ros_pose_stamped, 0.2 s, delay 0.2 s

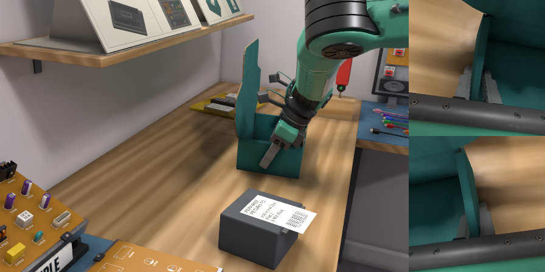R 551 -303 21, 40 -4 -92, -8 -100 0, 10. L 564 -78 33, 42 -4 -91, -8 -100 1, 18. Base. Camera 525 917 468, 18 -92 -36, -98 -21 5
right_pose: {position: {x: 0.5512, y: -0.3033, z: 0.0210}, orientation: {x: 0.978, y: -0.039, z: 0.203, w: 0.010}}
right_gripper: {position: 0.0096}
left_pose: {position: {x: 0.5638, y: -0.0778, z: 0.0326}, orientation: {x: 0.976, y: -0.036, z: 0.215, w: 0.011}}
left_gripper: {position: 0.0176}
base: {forward: 0.0000, left: 0.0000, turn_left: 0.000}

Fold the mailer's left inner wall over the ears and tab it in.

right_pose: {position: {x: 0.5532, y: -0.3043, z: 0.0021}, orientation: {x: 0.976, y: -0.039, z: 0.214, w: 0.011}}
right_gripper: {position: 0.0081}
left_pose: {position: {x: 0.5665, y: -0.0738, z: 0.0304}, orientation: {x: 0.976, y: -0.034, z: 0.214, w: 0.008}}
left_gripper: {position: 0.0074}
